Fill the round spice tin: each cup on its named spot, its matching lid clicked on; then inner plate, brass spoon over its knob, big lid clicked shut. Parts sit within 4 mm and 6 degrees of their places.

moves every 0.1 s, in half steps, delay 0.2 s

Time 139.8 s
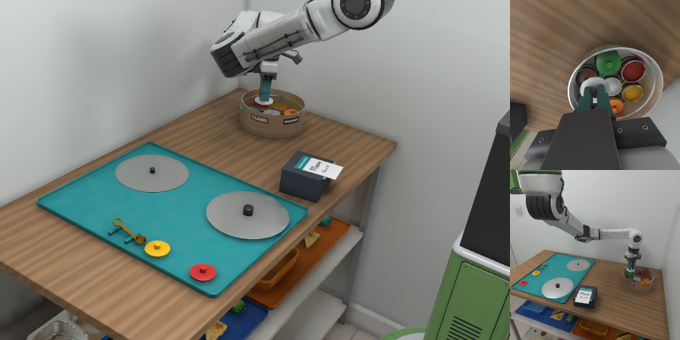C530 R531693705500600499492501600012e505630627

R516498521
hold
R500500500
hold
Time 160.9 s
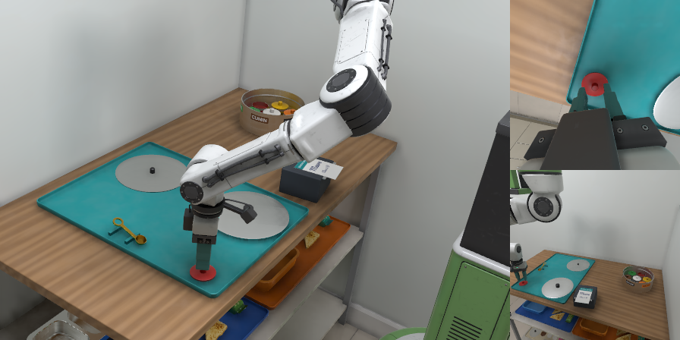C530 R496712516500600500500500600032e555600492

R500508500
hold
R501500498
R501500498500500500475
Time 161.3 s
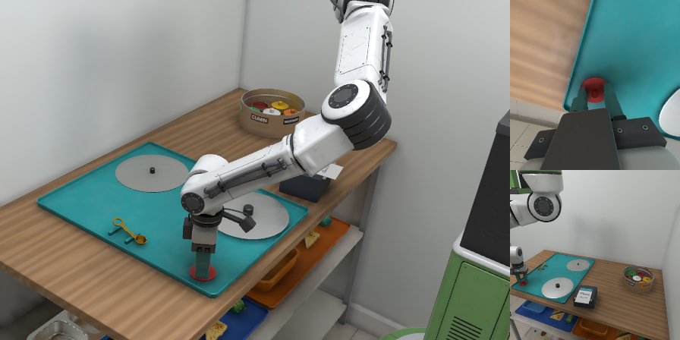C530 R496715516500600500500500600032e557605494

hold
R500500500
hold
hold
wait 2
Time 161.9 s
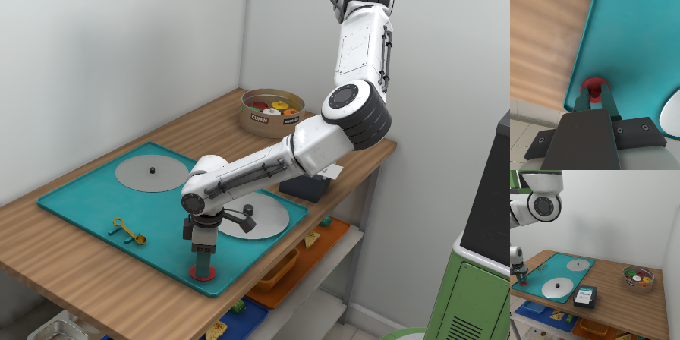C530 R496715516500600500500500600015e557605494

hold
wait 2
R501482503
R502460510
R504438529
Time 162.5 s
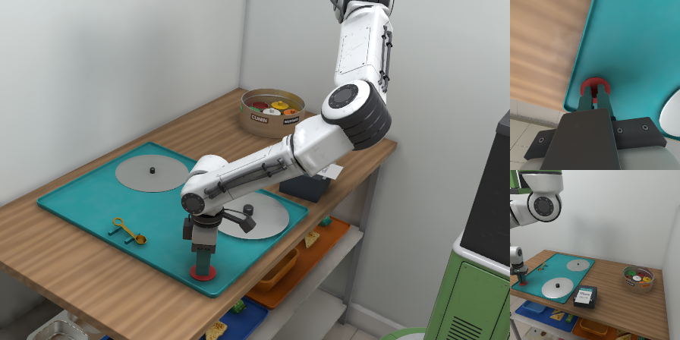C530 R496714516500600500500500600012e557604493

R507428554
R511432579
R512446595e474478499
R515462603e462494504
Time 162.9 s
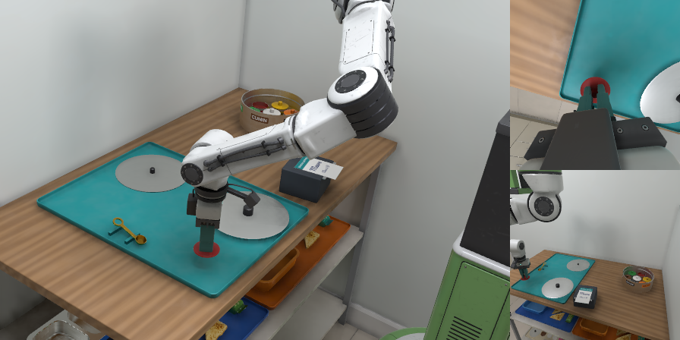C530 R498700526499600500500500600012e558597491

R515472607e458510509
R516482610e454524513
R516488610e444532520
R517492612
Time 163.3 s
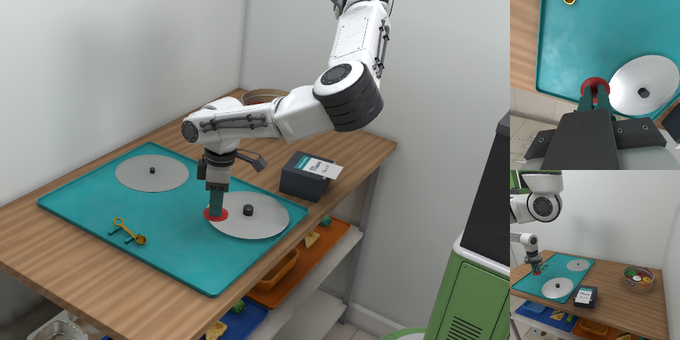C530 R501694548500600500500500600012e549598493

R515494612
R516498610
R516498610
R515498612
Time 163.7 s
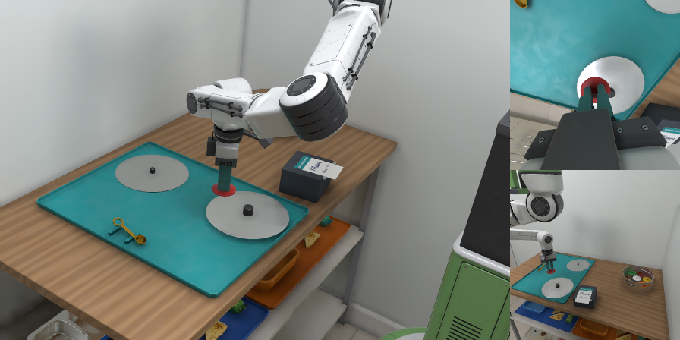C530 R504693572500600500500500600012e536608500

R517500612
R518500611
R516500610
R515500612e436556596
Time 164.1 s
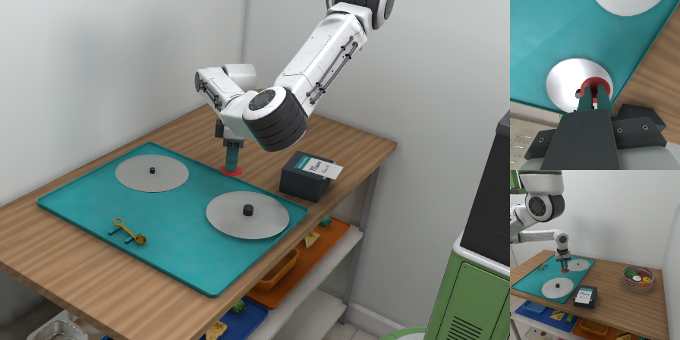C530 R507693595500600500500500600012e521622514

R515500612
R518500611
R516500610
R516500610
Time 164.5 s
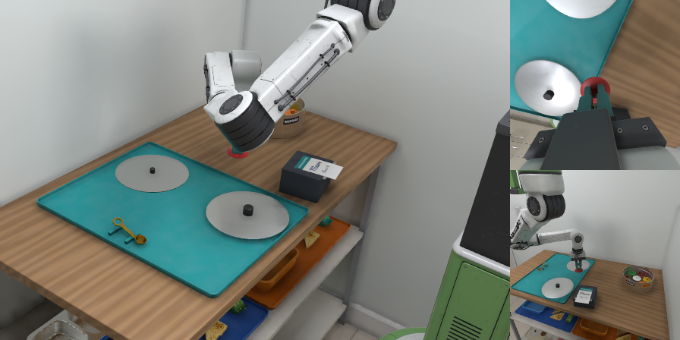C530 R511693619500600499500501600012e509634536

R516500610e472532613
R518500611e476526615
R516498610e483520614
R515498612e489514615
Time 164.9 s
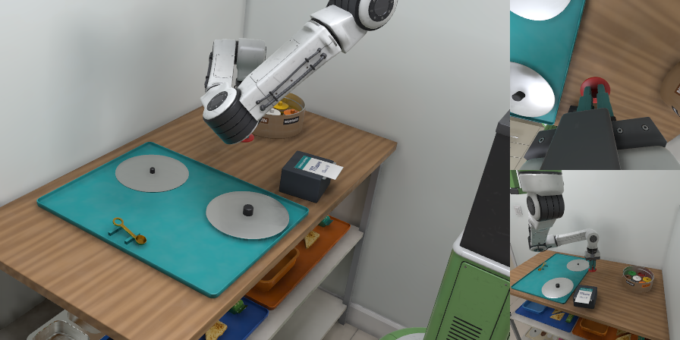C530 R514693642500600499500501600012e503641560

R515500612e493506612
R515500612e495500611
R515498612e498494610
R515498612e502486607
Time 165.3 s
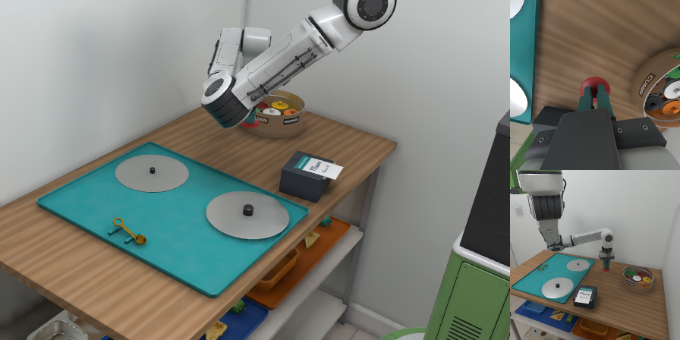C530 R518693665500600499500501600012e501643585

R513500611e506480607
R513498611e510474605
R512498613e516470605
R512498613e521464603
